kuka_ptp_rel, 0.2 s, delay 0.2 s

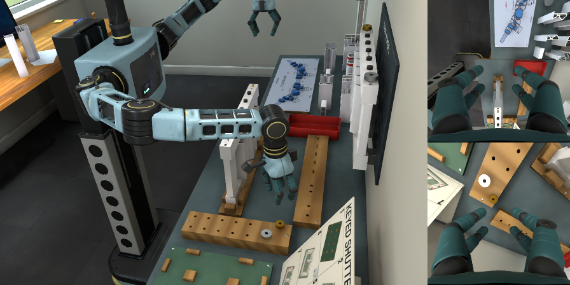R joints 98 39 -106 64 -78 79 80, 603 -285 143, 6 5 -100, -55 84 1, 40, tips 19 -28 131, 19 28 131, -19 28 131, -19 -28 131. L joints 132 68 -107 93 -73 111 26, 438 384 350, 1 0 -100, 100 1 1, 50, tips 18 33 131, 19 -33 131, -19 -33 131, -19 33 131. Torso joints 656. Base. Camera 733 -1052 834, -30 77 -56, 95 30 -10

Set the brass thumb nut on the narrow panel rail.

R: PTP_REL {A1 -1.90, A2 -0.93, A3 0.02, A4 -1.77, A5 -0.15, A6 -1.46, A7 -0.75}
R: GRIP(39.7)
L: GRIP(49.5)
